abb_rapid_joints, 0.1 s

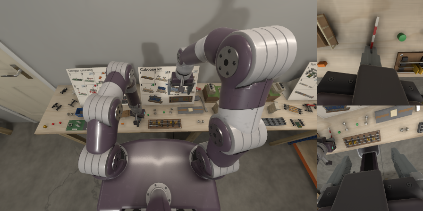R joints -14 15 5 114 0 46 14, 399 -108 328, 0 0 -100, 0 -100 0, 94. L joints -8 53 29 99 4 0 -7, 378 142 15, -1 0 -100, -19 -98 0, 3. Torso joints 852. Base. Head 0 60. Camera 9 0 861, 50 0 -87, 0 -100 0
T_ROB_R: MoveAbsJ [-13.6,15.1,5.1,113.9,-0.1,45.9,13.6], vmax, fine, tool0;
T_ROB_R: g_MoveTo 94.0;
T_ROB_L: MoveAbsJ [-8.4,52.9,28.8,98.6,3.9,0.1,-6.6], vmax, fine, tool0;
T_ROB_L: g_MoveTo 3.3;
Set_torso [852.0];
Set_base [0.0,0.0,0.0];
Set_head [0.1,60.2];

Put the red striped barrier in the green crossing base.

T_ROB_R: MoveAbsJ [-13.6,15.3,4.7,114.3,-0.1,45.8,13.6], vmax, fine, tool0;
T_ROB_L: MoveAbsJ [-8.4,49.5,31.8,97.6,2.4,1.5,-5.1], vmax, fine, tool0;
T_ROB_L: g_MoveTo 0.0;
Set_head [0.2,60.1];
